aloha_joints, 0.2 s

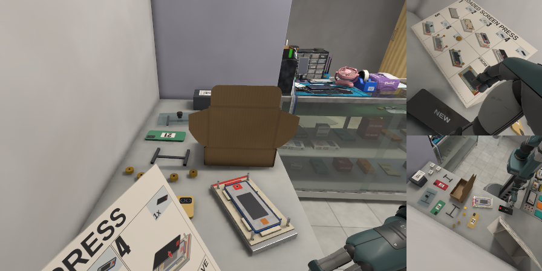R joints -94 37 135 -53 5, 7 501 98, -8 39 -92, 0 92 39, 81, tips 15 -1 124, 21 95 125, 4 95 125. Torso joints 722. Base. Camera -132 716 452, 87 -12 -49, -13 -99 1
[-1.641, 0.654, 2.363, -0.923, 0.080, 0.84, 0.015, -0.001, 0.124, 0.021, 0.095, 0.125, 0.004, 0.095, 0.125, 0.722, 0.000, 0.000, 0.000]

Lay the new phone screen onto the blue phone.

[-1.641, 0.665, 2.284, -0.757, 0.077, 0.84, 0.015, -0.002, 0.124, 0.021, 0.095, 0.125, 0.004, 0.095, 0.125, 0.722, 0.000, 0.000, 0.000]
